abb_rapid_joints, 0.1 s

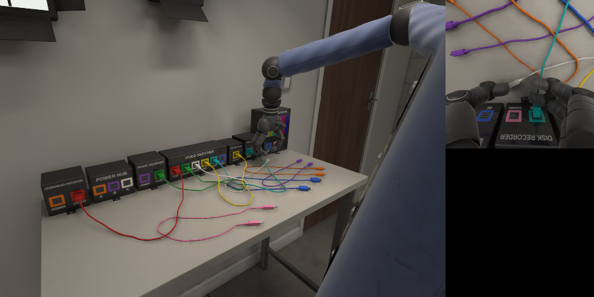R joints 117 54 -130 98 -70 8 48, 778 -500 57, 6 -6 -100, 12 99 -5, 34, tips 0 -29 159, 15 27 160, -15 27 160. Torso joints 660. Base. Camera 82 250 423, 77 -55 -33, -58 -81 0
MoveAbsJ [117.4,54.0,-130.3,97.9,-70.2,8.2,47.5], vmax, fine, tool0;
g_MoveTo 33.9;
Set_thumb [0.0,-29.0,158.6];
Set_index [15.2,27.4,160.3];
Set_middle [-15.2,27.3,160.2];
Set_torso [660.2];
Set_base [0.0,0.0,0.0];

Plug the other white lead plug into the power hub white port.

MoveAbsJ [115.8,53.5,-130.1,95.6,-70.1,7.9,28.9], vmax, fine, tool0;
g_MoveTo 33.7;
Set_thumb [0.0,-28.9,158.6];
Set_index [15.2,27.5,160.2];
Set_middle [-15.2,27.4,160.1];
